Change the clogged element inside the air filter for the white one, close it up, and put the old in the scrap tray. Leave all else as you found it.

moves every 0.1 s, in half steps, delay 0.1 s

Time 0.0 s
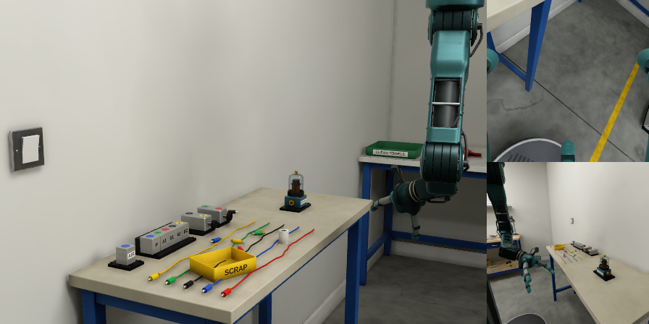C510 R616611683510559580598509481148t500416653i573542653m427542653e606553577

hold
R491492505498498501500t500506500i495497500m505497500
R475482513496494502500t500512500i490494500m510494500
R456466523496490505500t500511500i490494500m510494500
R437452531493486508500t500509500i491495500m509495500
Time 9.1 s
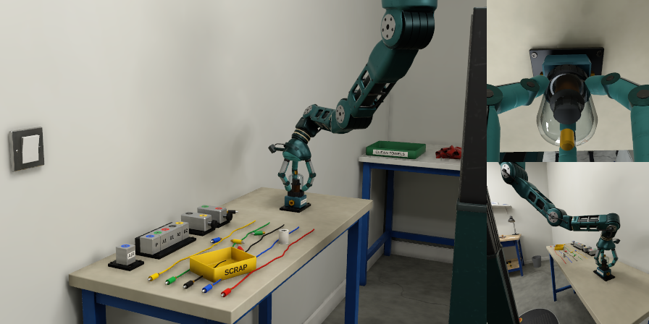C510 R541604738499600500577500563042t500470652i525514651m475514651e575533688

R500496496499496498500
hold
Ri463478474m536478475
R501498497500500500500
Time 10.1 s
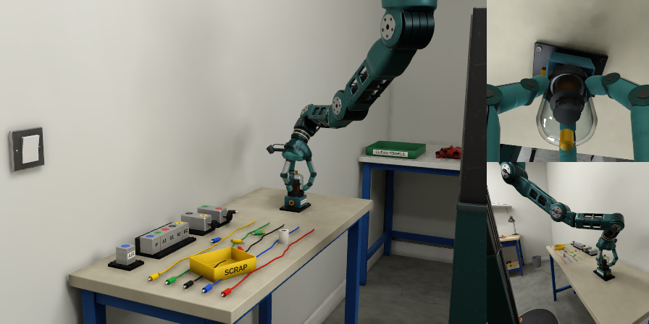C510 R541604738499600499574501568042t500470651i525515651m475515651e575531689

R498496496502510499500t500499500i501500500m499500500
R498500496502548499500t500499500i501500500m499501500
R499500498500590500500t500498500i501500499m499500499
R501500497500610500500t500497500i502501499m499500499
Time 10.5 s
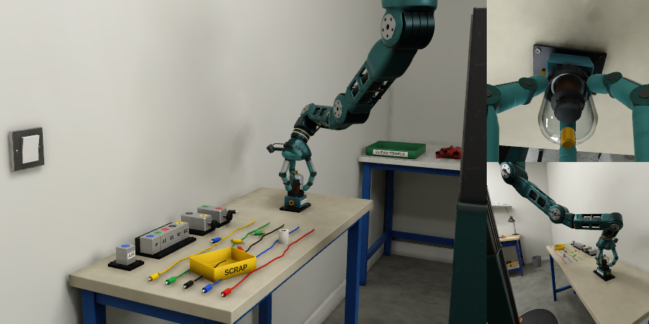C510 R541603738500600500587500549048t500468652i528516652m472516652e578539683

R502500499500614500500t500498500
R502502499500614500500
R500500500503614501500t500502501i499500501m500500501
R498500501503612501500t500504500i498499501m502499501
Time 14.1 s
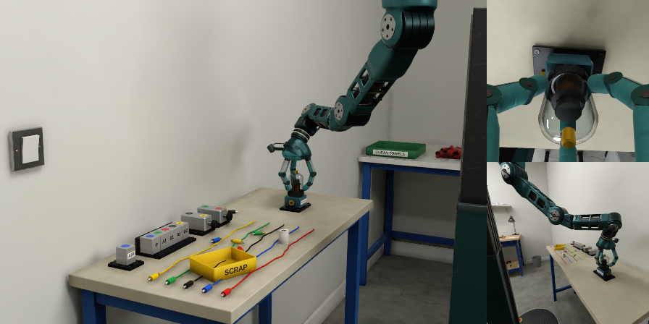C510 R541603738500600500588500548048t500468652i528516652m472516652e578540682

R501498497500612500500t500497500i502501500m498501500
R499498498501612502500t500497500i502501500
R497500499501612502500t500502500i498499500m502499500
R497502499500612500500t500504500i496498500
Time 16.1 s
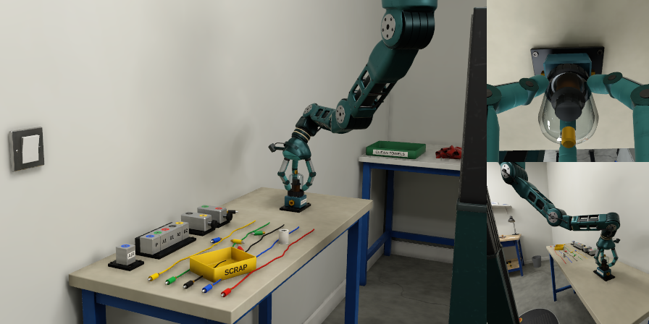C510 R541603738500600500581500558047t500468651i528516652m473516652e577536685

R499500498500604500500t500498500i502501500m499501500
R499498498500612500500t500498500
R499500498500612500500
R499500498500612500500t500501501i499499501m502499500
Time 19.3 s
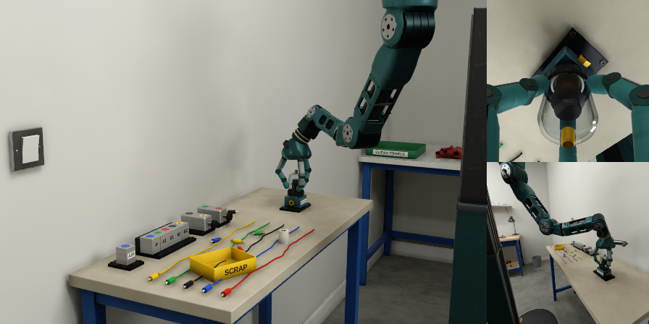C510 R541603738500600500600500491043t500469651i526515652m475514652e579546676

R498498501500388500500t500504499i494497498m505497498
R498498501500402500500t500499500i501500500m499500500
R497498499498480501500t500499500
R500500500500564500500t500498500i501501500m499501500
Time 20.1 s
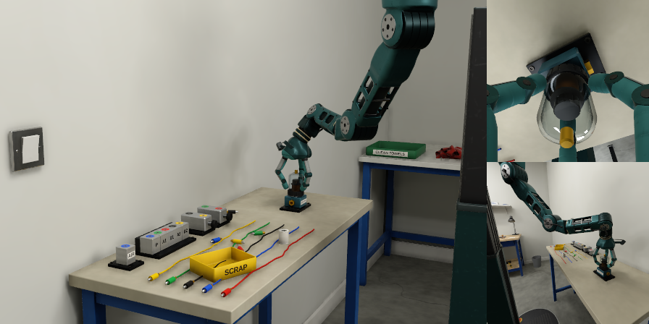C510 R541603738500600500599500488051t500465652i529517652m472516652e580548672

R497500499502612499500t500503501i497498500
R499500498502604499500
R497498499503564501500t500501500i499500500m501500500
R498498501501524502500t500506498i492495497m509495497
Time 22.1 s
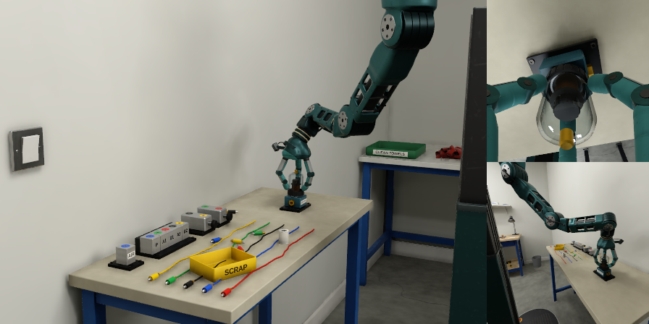C510 R541603738501600500600499509050t500466652i529517652m472516652e580546675

R497502499500612500500t500501500i498499500m502499500
R498502501500610500500t500503500i497498500
R498500501502602499500
R497498499503564501500t500503500m499500500
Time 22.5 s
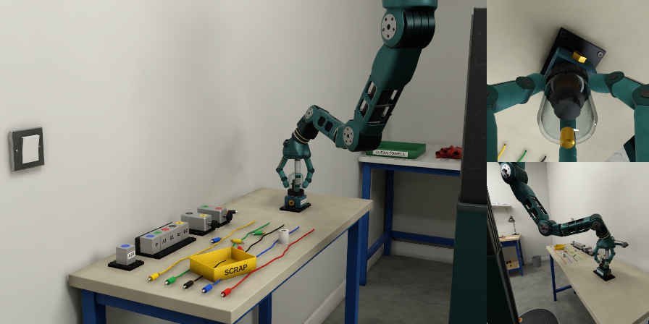C510 R541603738500600499574500433048t500466652i528516652m473516652e579552665

R497498499501516502500t500501500i497498499m504498499
R501500497499458498500t500507498i488493496m512493496
R502500499499414498500t500514495i480488491m520488491
R501500502500392500500t500516494i478487490m520488491
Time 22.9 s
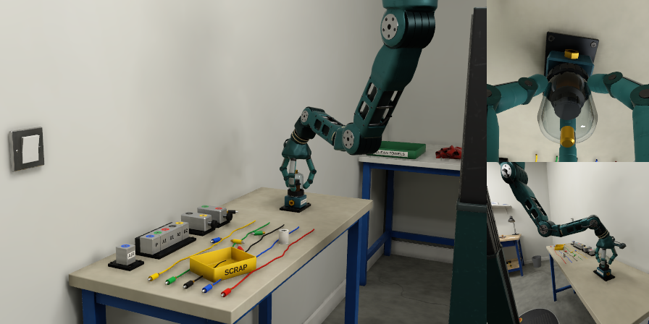C510 R541603738501600500576500435045t500468652i527516652m475515652e580551667

R501500502498388501500
R498500501498388501500
R498500501500388500500t500511496i484490493m515491494
R498498501500388500500t500504499i494497498m505497498
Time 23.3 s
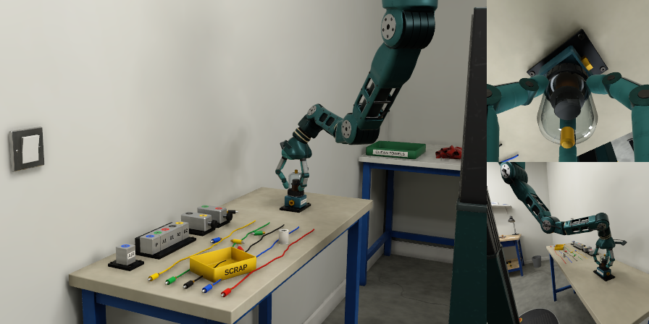C510 R541603738501600500599499512044t500469651i527515652m475514652e579543679

R497498499498402501500t500499500i501500500m499500500
R497500499498480501500t500499500
R500500500500564500500t500498500i501501500m499501500
R501500497500604500500t500497500i502501500m499500500
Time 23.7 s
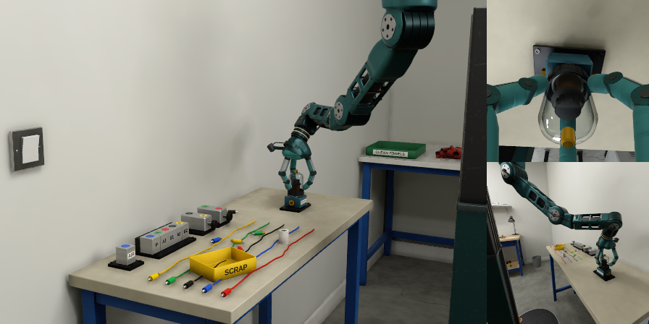C510 R541603738500600500588500548048t500467651i528516652m472516652e578539682

R501498497500612500500t500497500
R499500498500612500500t500499500
R500502500502612499500t500501501i498499500m502499500
R497502499502612499500t500503501i497498500
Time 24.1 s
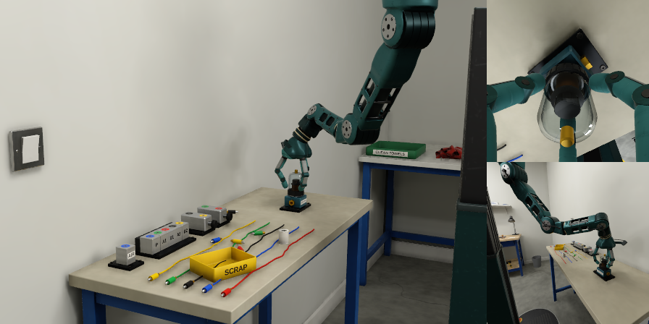C510 R541602738500600499595500468051t500465651i530517652m472516652e580550669

R497500499501604502500t500503501
R497498499501564502500t500499500i499500500m501500500
R499498498500516500500t500506498i492495497m509495497
R502500499499458498500t500512496i483490493m517490493
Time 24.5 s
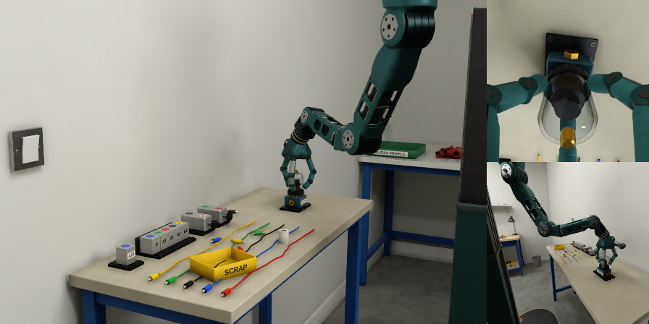C510 R541602738500600500560500420048t500467652i528516653m473516652e579552664

R500502500500412500500t500517494i478487490m522487490
R500500500500392500500
R500500500500388500500
R501500502500388500500
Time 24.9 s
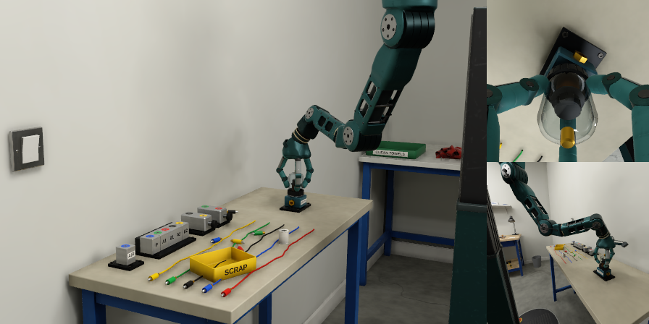C510 R541603738501600500596499471044t500469652i526515652m475515652e580548672

R501500502498388501500
R498500501498388501500
R498498501500396500500
R499496498500434500500
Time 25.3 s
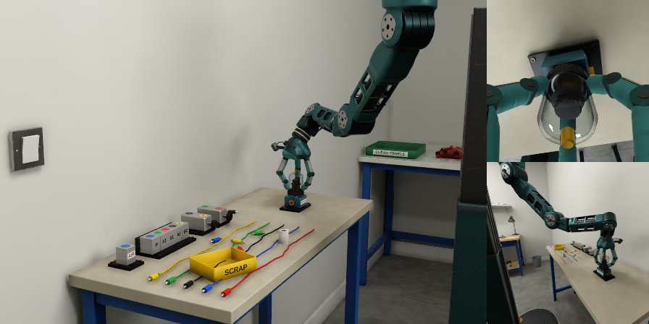C510 R541603738500600500586500551044t500469651i526515652m475515652e576535686

R499494498
hold
hold
R500498500
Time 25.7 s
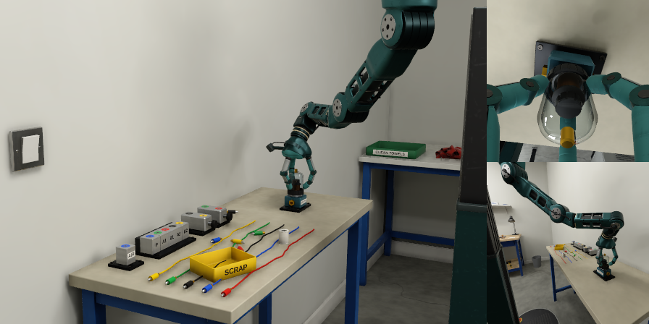C510 R541602738500600500574500567044t500469652i526515652m475515652e575533688

hold
R501496502
R500476500500504500500
R500454500500510500500
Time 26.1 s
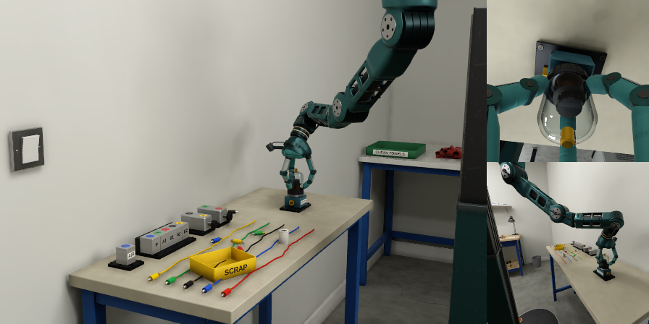C510 R541601738500600500575500567044t500469652i526515652m475515652e575533688

R502442499500512500500
R505442497500514500500
R517458498498520501500
R532478497498528501500
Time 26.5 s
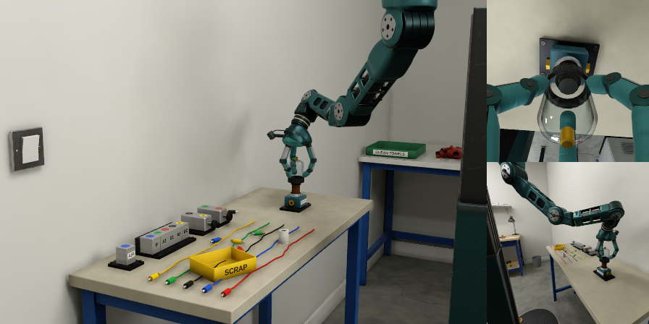C510 R542589738500600500581500559044t500469652i526515652m475515652e577537685

R546494496500534500500
R550500496500536500500
R552504495500536500500
R552504495500536500500
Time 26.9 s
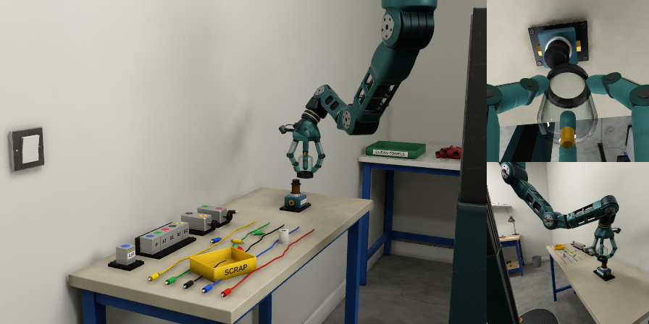C510 R552588737500600500593500537044t500469652i526515652m475515652e584543680

R552504495500536500500
R550504496500536500500
R546508496499536498500
R541514496499536498500
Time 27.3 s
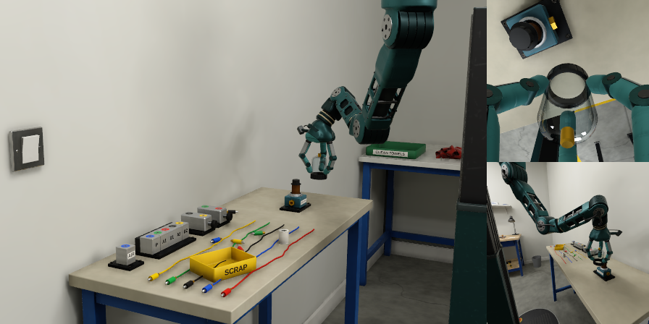C510 R563589736499600500599501510044t500469652i526515652m475515652e590548674

R538526496502534499500
R537540496502530499500
R526562498500526500500
R512580498500520500500
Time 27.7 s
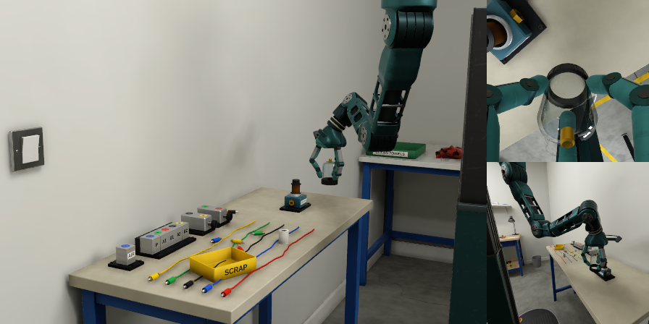C510 R571596735500600500599500485044t500469652i526515652m475515652e593552668

R506582499502514499500
R502570499502510499500
R500548500500508500500
R499530498500506500500t500511496i484491493m516492493
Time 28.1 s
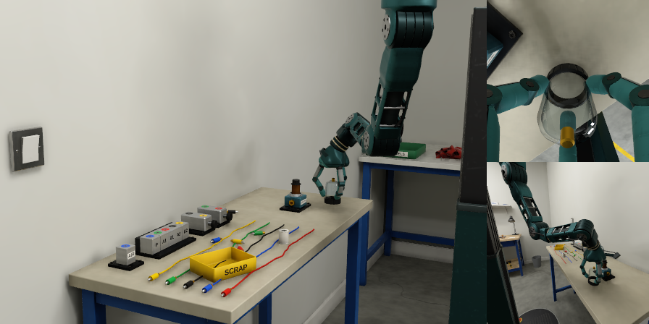C510 R572612735500600500597500475044t500469652i526515652m475515652e593554665

R500514500t500504499i494497498m506497498
Rt500499500i501500500m499500500
Rt500499500
Rt500498500i501501500m499501500
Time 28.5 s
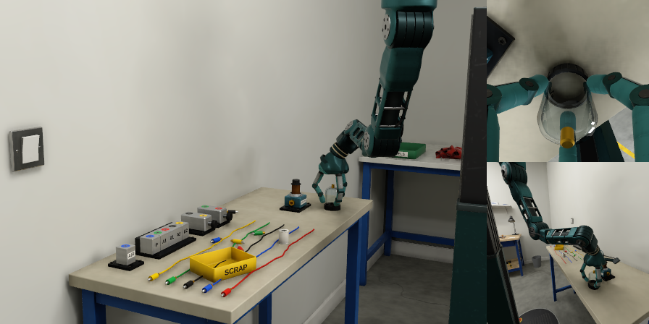C510 R572615735500600500596500473047t500467652i528516652m473515652e593554665

Rt500498500i502501500m498501500
Rt500494500i505503500m494504500
Rt500493500i506504500m492504500
R500498500t500495500
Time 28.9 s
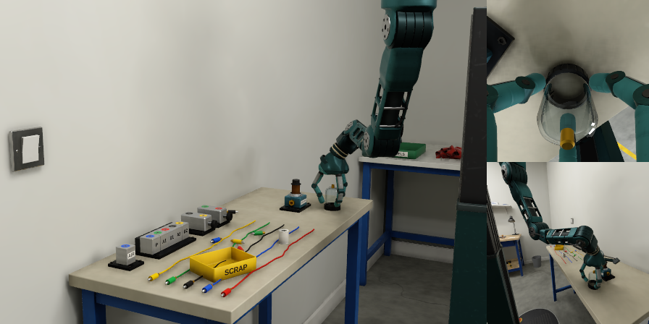C510 R572615735500600500596500473058t500462652i532518652m468518652e593554665

R500480500500504500500
R500454500500512500500
R499430498500518500500
R499416498500522500500
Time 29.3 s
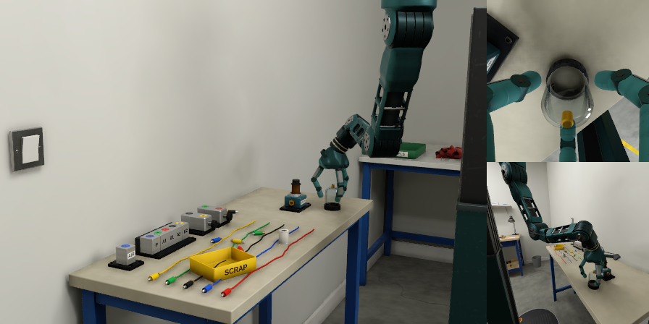C510 R572606735500600500594500466064t500460652i535520652m465520652e593555664

R489422501500524500500
R477436503500524500500i499499500m501499500
R451458506500524500500t500506500i494497500m506497500
R429476506500528500500t500511500i490494500m510494500
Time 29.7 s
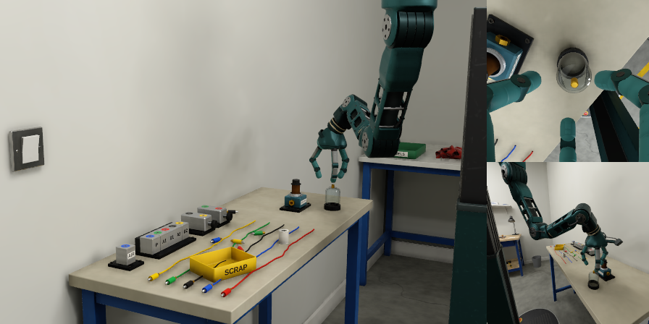C510 R566592736500600501586500450061t500461652i533519652m466520652e591554664

R412486508500530500500t500511500
R404486508500532500500t500505499i492495498m508495498
R413490507500530500500t500499500i500500501m500500501
R430498505500526500500t500502500i496498499m504498499
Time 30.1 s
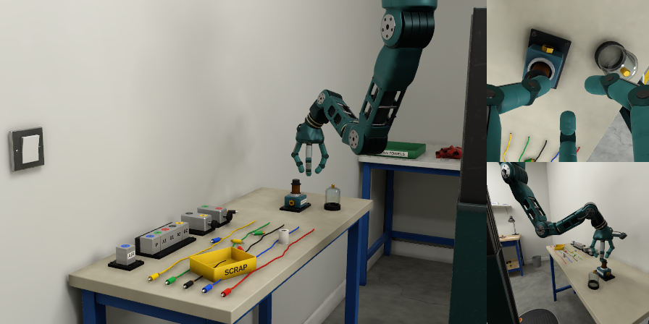C510 R547589737500600500573500431041t500470651i524514651m475514651e581552666

R456516503500522500500t500516495i482489492m518489492
R478532501501518502500t500502501i499500500m501499500
R493540499501514502500
R500538500500512500500t500495503i506504504m493504504
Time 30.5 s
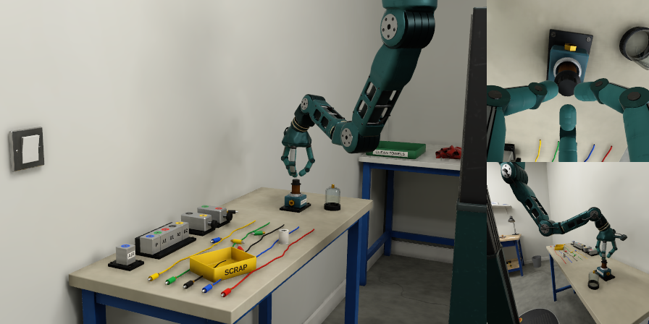C510 R541595738500600500562500422030t500475652i519511651m480511651e578552666

R502524499t500505501i497498502m503498502
R500510500t500509500i494496501m506496501
R500502500t500507497i492495496m509495496
Rt500501500i499499500m501499500
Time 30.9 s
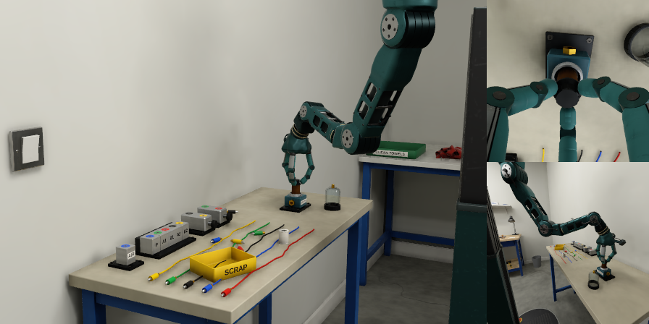C510 R541598738500600500560500420023t500480652i517510652m483510652e578552665

Rm501500500
Rt500513495i485491492m514492493
Rt500525486i469482478m530483479
Rt500533479i462478467m537479468
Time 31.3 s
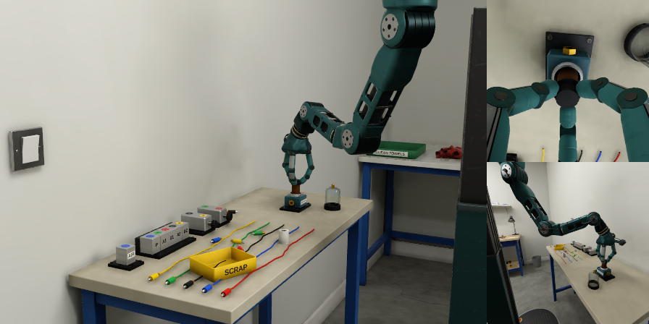C510 R541598738500600500560500420020t500481652i516509652m485509651e578552665

R500498500500498500500
R500498500500464500500i462478467
R500498500501420502500
R500498500501394502500
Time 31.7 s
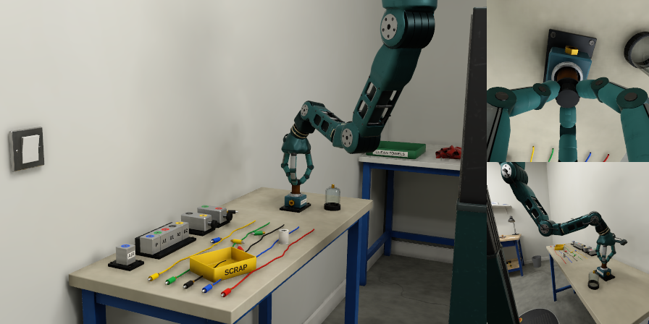C510 R541598738501600499580499440020t500482651i517510652m485509651e579551667

R500498500501388502500
R500498500499388503500
R500498500499388503500
R498498501499388503500
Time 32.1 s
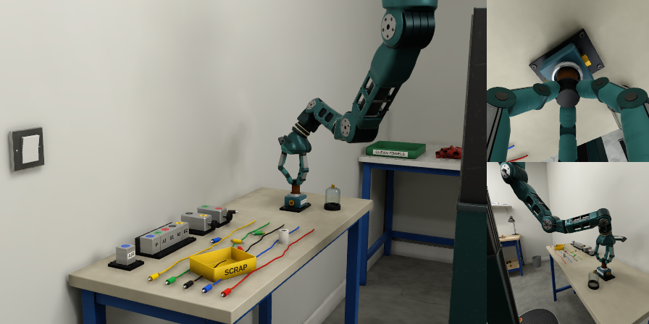C510 R541598738502600500598498519020t500482651i517510652m485509651e579543679

R498498501499392503500
R497498499497426504500
hold
R496498497498494501500
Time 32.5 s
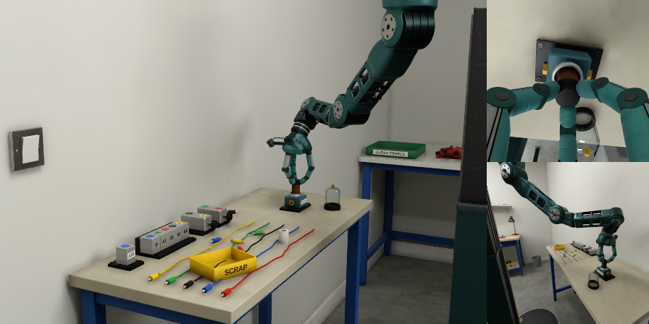C510 R541598738500600500574500567020t500482651i516509652m485509652e575534687

hold
R499500498500500500500
hold
hold
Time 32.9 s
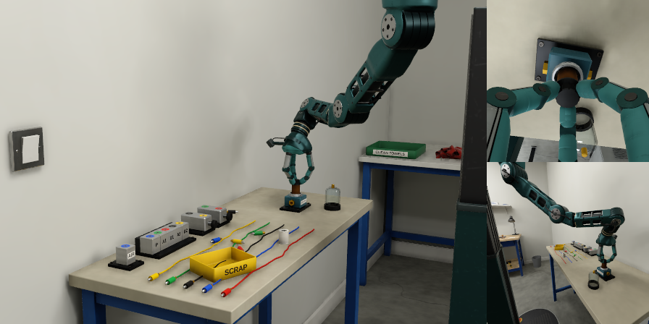C510 R541598738501600501574499567020t500482651i517510652m485509651e575534687

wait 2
Rt500527483i465480472m533481473
R496498497t500513493i481489488m517490489
R496498497498502501500t500497500i500500499m498501499
R496498497498510501500t500492501i506504501m492504501
R497498499500548500500t500491501i507504501m491505501
